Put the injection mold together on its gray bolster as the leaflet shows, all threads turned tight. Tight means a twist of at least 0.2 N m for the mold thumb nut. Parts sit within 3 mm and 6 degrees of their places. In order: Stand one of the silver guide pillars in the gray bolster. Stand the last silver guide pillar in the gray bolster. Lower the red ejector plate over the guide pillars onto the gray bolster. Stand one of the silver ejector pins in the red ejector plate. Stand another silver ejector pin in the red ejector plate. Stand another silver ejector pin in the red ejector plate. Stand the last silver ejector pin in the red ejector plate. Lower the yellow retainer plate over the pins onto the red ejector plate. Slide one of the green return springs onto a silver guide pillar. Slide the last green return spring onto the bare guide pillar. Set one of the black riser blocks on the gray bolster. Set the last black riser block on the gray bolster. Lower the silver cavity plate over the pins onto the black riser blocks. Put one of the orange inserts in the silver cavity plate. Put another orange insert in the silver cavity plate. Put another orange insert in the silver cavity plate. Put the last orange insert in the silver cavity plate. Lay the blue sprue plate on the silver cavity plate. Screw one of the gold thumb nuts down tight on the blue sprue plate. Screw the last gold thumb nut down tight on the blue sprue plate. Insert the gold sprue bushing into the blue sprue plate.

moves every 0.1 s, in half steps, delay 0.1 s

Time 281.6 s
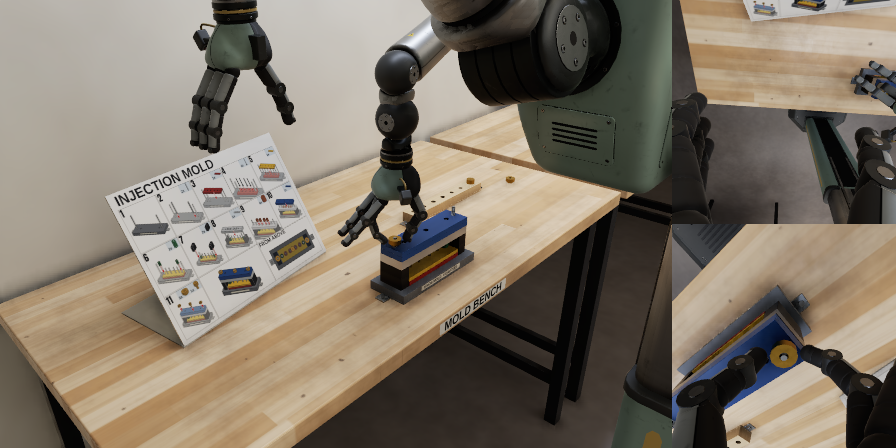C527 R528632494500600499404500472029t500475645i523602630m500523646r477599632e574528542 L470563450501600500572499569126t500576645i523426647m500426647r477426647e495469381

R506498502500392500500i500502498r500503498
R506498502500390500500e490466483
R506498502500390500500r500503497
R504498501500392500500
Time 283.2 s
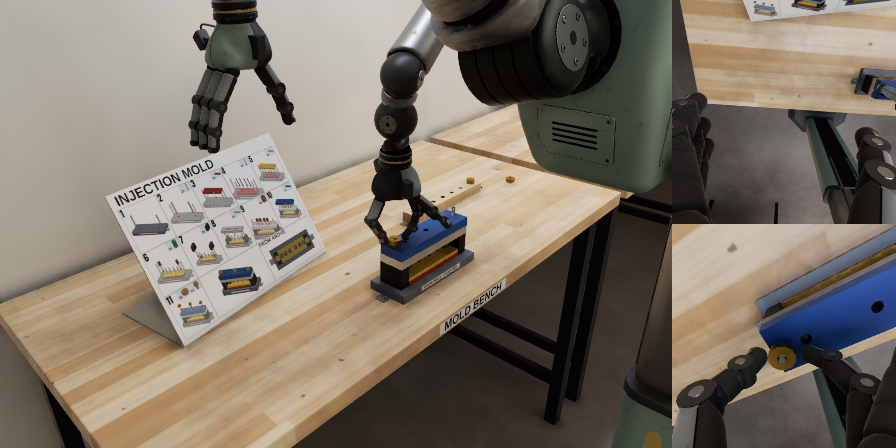C527 R528632495500600501589499546029t500475645i523601631m500523646r477603629e569509532 L470563450501600500572499569126t500576645i523426647m500426647r477426647e495469381

R503500499500390500500e500500500
R503498497500390500500e500502500
R503498497498390499500e500502500
R503498497498390499500e499506502
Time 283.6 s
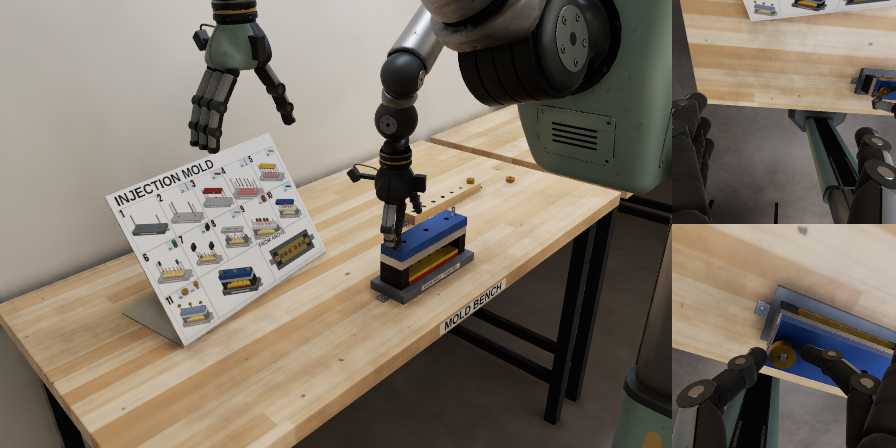C527 R527632495499600501526499597029t500475645i523601631m500523646r477603629e569509531 L470563450501600500572499569126t500576645i523426647m500426647r477426647e495469381

R503498499500398500500e498504499
R503500499500436500500
R503500499500478500500
hold
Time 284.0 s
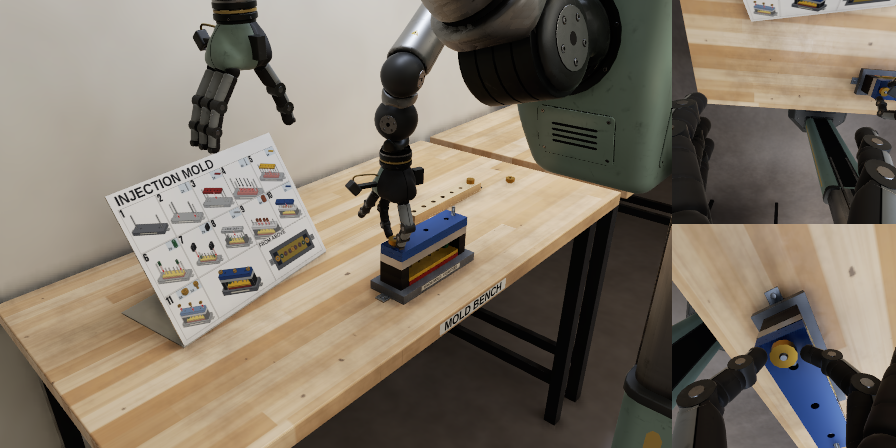C527 R527633495499600500459500591029t500475645i523601631m500523646r477603629e569509531 L470563450501600500572499569126t500576645i523426647m500426647r477426647e495469381

Rt500502500i500502498m500499500
Rt500505500m500496500
Rt500505500
Rt500505500m500496500
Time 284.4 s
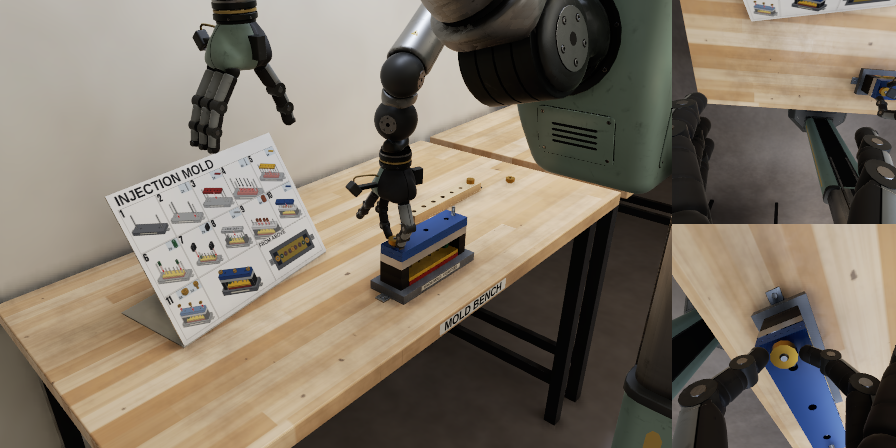C527 R527633494499600500457499590025t500478645i523600631m500521646r477603629e569509531 L470563450501600500572499569126t500576645i523426647m500426647r477426647e495469381

Rt500505500m500496500
Rt500501500m500500501
Rt500506497i500501499m500491497r500498502
Rt500512495i500498501m500482493r500494505
R502498501499508502500t500516493i500495504m500476489
R502498501499546502500i500494505r500494505
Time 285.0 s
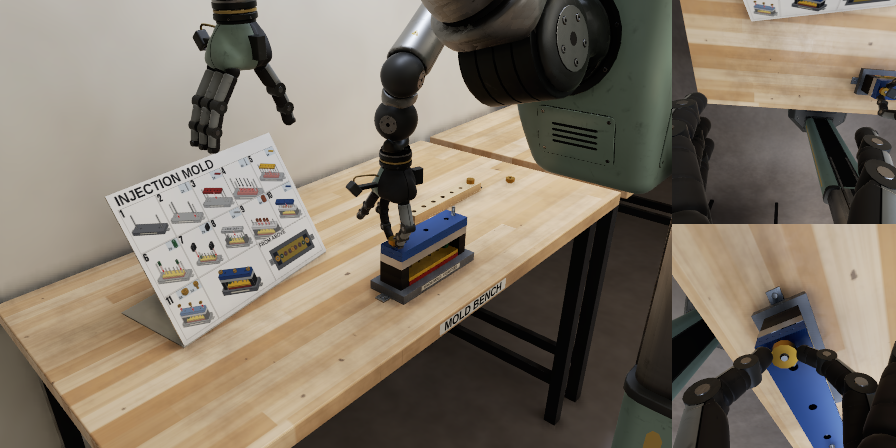C527 R527633494499600500457500590019t500481645i523598633m500518646r477601631e569509531 L470563450501600500572499569126t500576645i523426647m500426647r477426647e495469381

R504498501500588500500t500516494i500495503r500494505
R503496503500606500500i500497502r500493505
R503496503500608500500i500498502r500493505
R503496503502610501500i500495503r500493504
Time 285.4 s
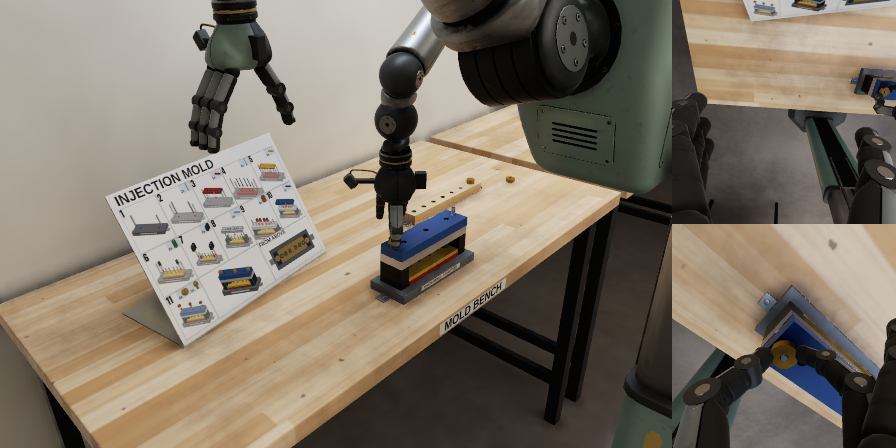C527 R527633495499600500511500599018t500481645i523590639m500517646r477593637e570514535 L470563450501600500572499569126t500576645i523426647m500426647r477426647e495469381

R503496503502610501500i500497502r500493504
R504496501500610500500
R506496502500608500500i500504498r500494503
R506496502500610500500e506524511
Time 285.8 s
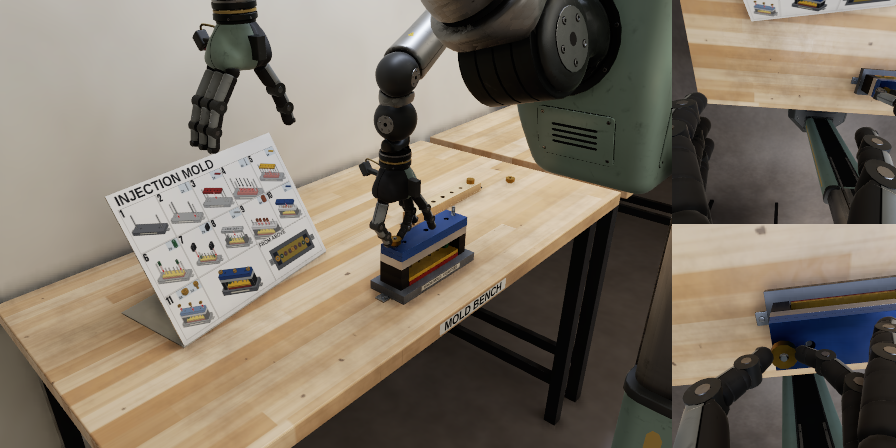C527 R527633495500600501581499558018t500481645i523585643m500517646r477585642e572522539 L470563450501600500572499569126t500576645i523426647m500426647r477426647e495469381

R506496502502610501500r500495502
R506496502502610501500r500496502
R506496500500612500500i500499500
R506496500500610500500e500510504
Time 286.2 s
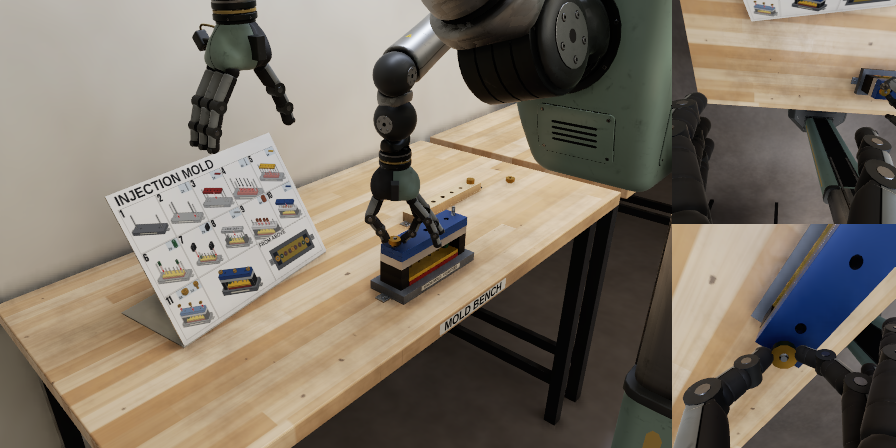C527 R528633495501600501598499479018t500481645i523588640m500517646r477580644e573528542 L470563450501600500572499569126t500576645i523426647m500426647r477426647e495468381

R506496500500608500500i500498501e500500500 Le500504506
R507496499500610500500i500495503e500492500
R505496498500610500500
R505496498500608500500e498500499 Le498500506
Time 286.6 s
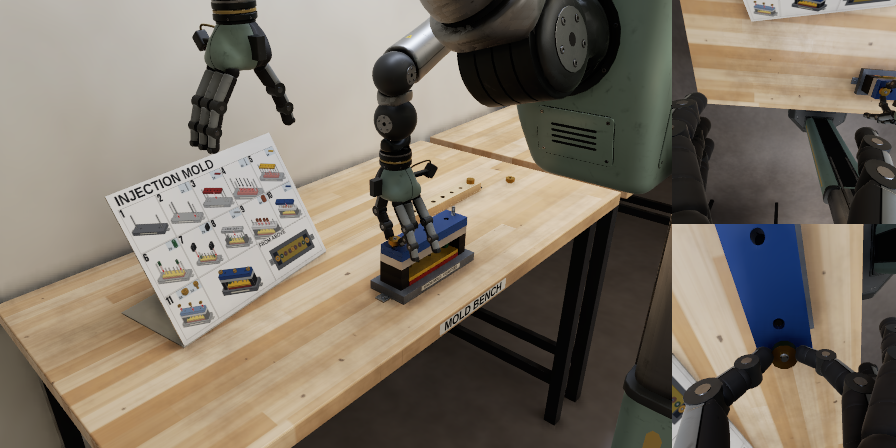C527 R528633495501600500550499413018t500481645i523586642m500517646r477578645e574530542 L470563450501600500572499569126t500576645i523426647m500426647r477426647e495469381

R505496498500610500500e498498499
R505496498500610500500e497504501
R503496497500610500500e498500499
R503494497500610500500
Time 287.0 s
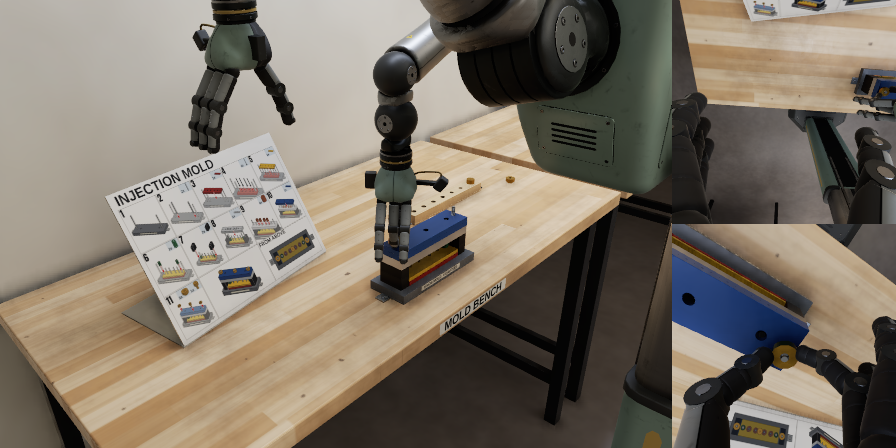C527 R528633495501600499469499405018t500482645i523582644m500517646r477578645e575531543 L470563450501600500572499569126t500576645i523426647m500426647r477426647e495469381

R503494497500610500500e498500499
R501496496500608500500e499494497
R501496496500608500500e495492496
R501494498499610502500e497500501
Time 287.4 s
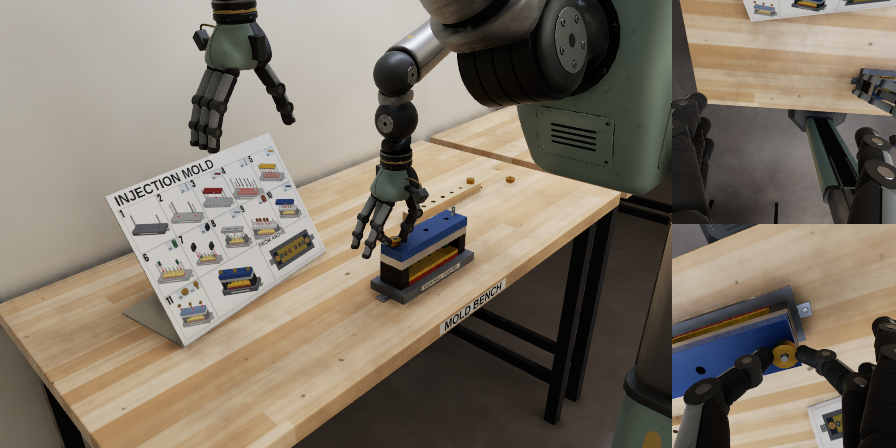C527 R528633494500600499409500459018t500481645i523582644m500517646r477578645e574531543 L470563450501600500572499569126t500576645i523426647m500426647r477426647e495469381

R501494498499604502500
R501496498500564500500
R501496498500522500500
hold
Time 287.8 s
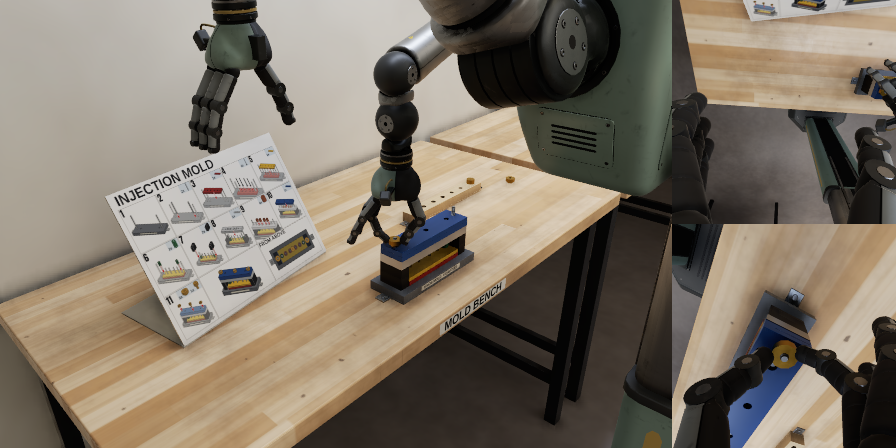C527 R528633494500600499403500526018t500481645i523582644m500517646r477578645e575533543 L470563450501600500572499569126t500576645i523426647m500426647r477426647e496469380

hold
Rt500512495m500483493
Rt500504499m500494498
Rt500499500m500501500
hold
R503496499m500501500
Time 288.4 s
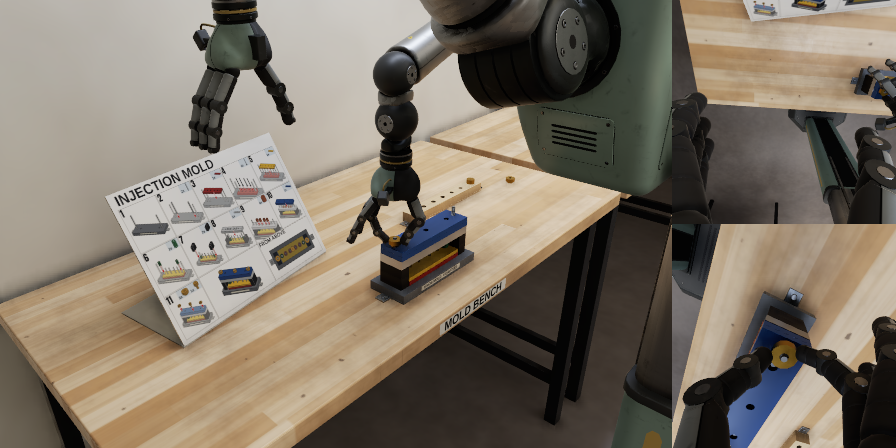C527 R528633494499600499404500528021t500480645i523582644m500518646r477578645e575533543 L470563450501600500572499569126t500576645i523426647m500426647r477426647e496469380

Rt500500499
Rt500498500m500503500
Rt500496500
hold
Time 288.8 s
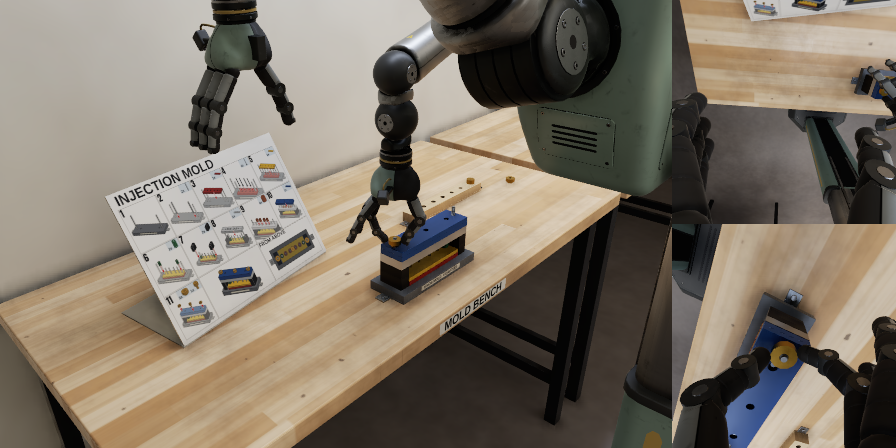C527 R528632494499600499404500527025t500478645i523582644m500520646r477578645e575533543 L470563450501600500572499569126t500576645i523426647m500426647r477426647e496469380

Ri500505497r500506497
Ri500511493m500501500r500514492
Ri500515490r500518489
R504500500503492499500i500514490r500515490
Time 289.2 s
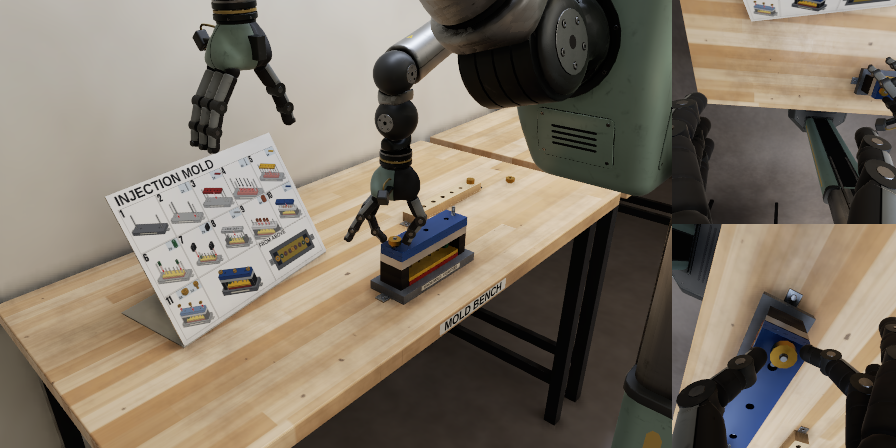C527 R528632494499600499404500527029t500475645i523589640m500522646r477587641e575533543 L470563450501600500572499569126t500576645i523426647m500426647r477426647e495469381

R504500500503454499500i500510492r500511492
R504500500500414500500i500506495r500507494e492472493
R506500500500394500500
R506498500500390500500i500502498r500503498
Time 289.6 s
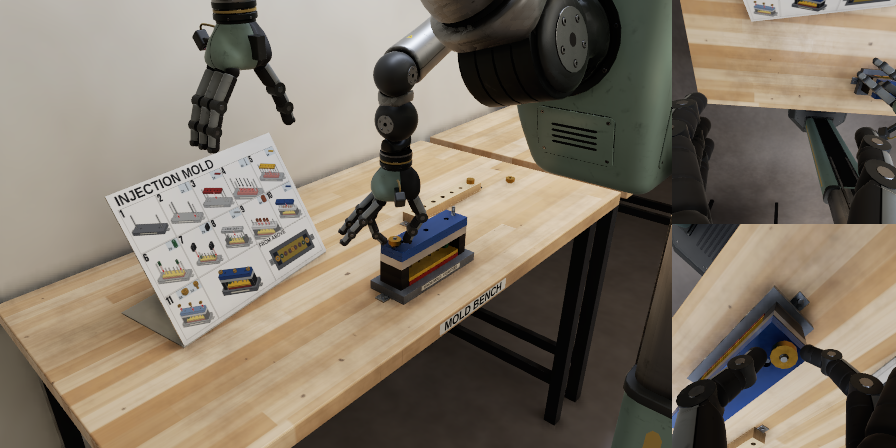C527 R528633494500600500401500483030t500475645i523601630m500522647r477600631e574530542 L470563450501600500572499569126t500576645i523426647m500426647r477426647e495469381

R506498500500390500500
R506498502500390500500e495466491
R506500502498392499500
R504498501500392500500e493466486
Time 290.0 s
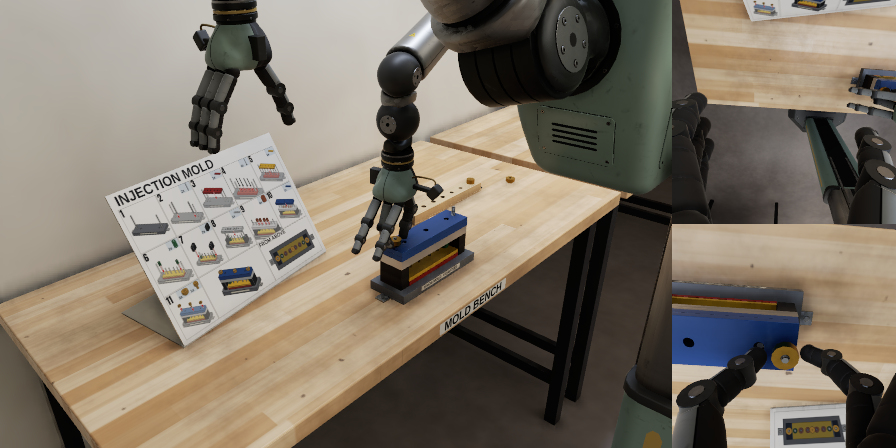C527 R529633494500600500447500415030t500475645i523602629m500523647r477603629e573523540 L470563450501600500572499569126t500576645i523426647m500426647r477426647e495469381

R504498501500390500500
R503498503500390500500e489466478
R503500503500390500500
R501498503500390500500
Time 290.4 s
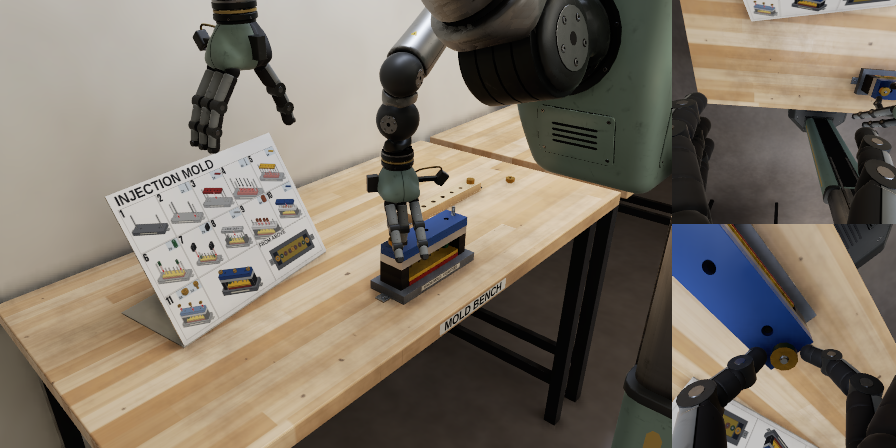C527 R528633495500600500526500404030t500475645i523602629m500523647r477603629e571516537 L470563450501600500572499569126t500576645i523426647m500426647r477426647e495469381

R501498503498390499500e491468475
R501498503498390499500e494476483
R502498501500390500500e497494492
R501498498500390500500e498506499
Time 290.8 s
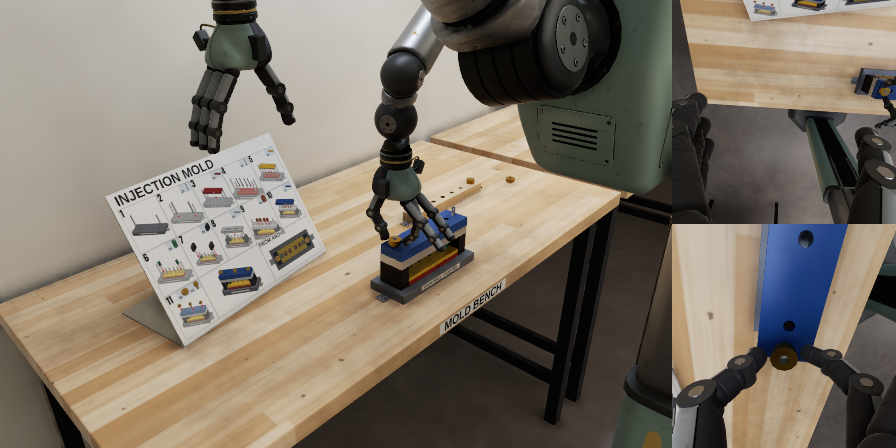C527 R528633495501600500590499456030t500475645i523602629m500523647r477603629e569509532 L470563450501600500572499569126t500576645i523426647m500426647r477426647e495469381

R500498500500392500500e499506502
R500500500500390500500e497500497
R500500500500390500500e498502499
R501498498500390500500e499498497
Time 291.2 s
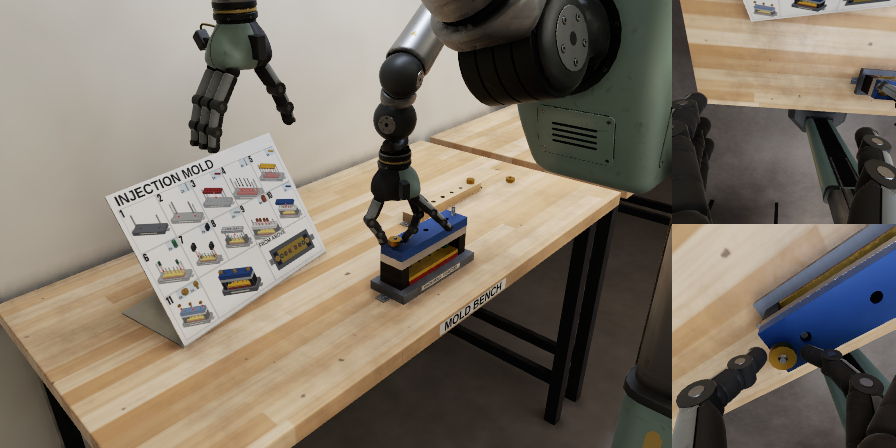C527 R528633495501600500593499536030t500475645i523602629m500523647r477603629e569510532 L470563450501600500572499569126t500576645i523426647m500426647r477426647e495469381

R503498499498390499500e499500497
R503498499498390499500e500508504
R501498496499392502500e499504502
R503500497499390502500e497502497
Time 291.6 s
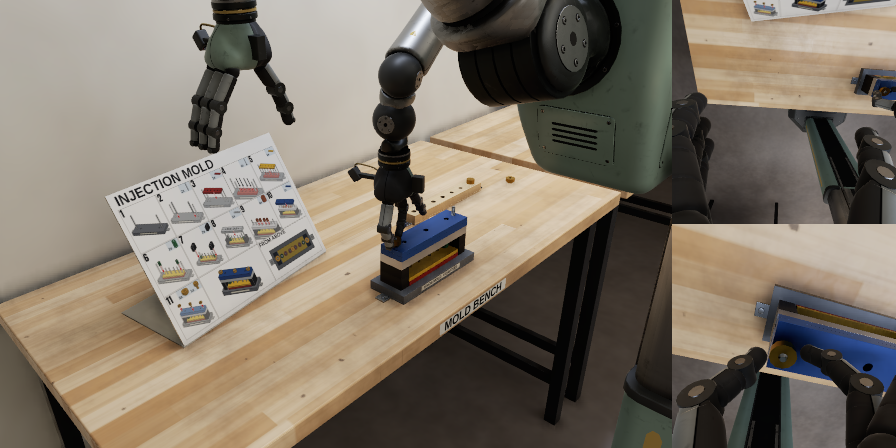C527 R527633495501600500536500593030t500475645i523602629m500523647r477603629e569510532 L470563450501600500572499569126t500576645i523426647m500426647r477426647e495469381

R503498499500390500500e497506497
R503498497500398500500e499500497
R503498499500438500500
R503498499500478500500
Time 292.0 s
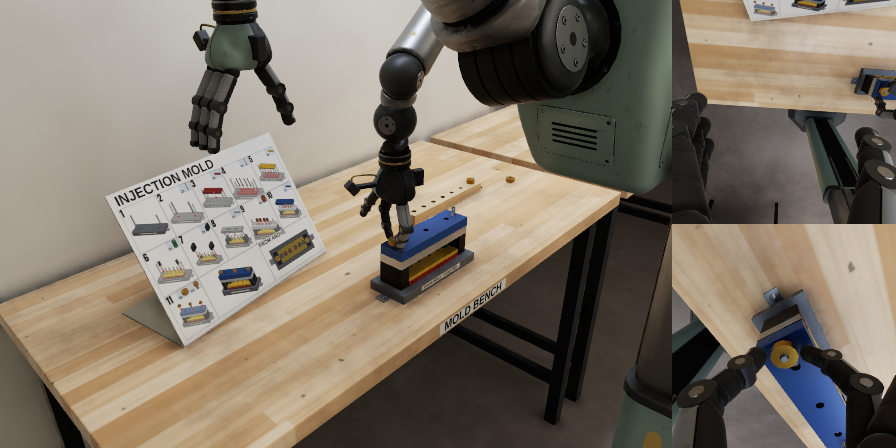C527 R527633494500600500461500592030t500475645i523602629m500523647r477603629e568510531 L470563450501600500572499569126t500576645i523426647m500426647r477426647e495469381

hold
Rt500502500m500498500
Rt500506500m500495500
hold
Rt500506500m500495500
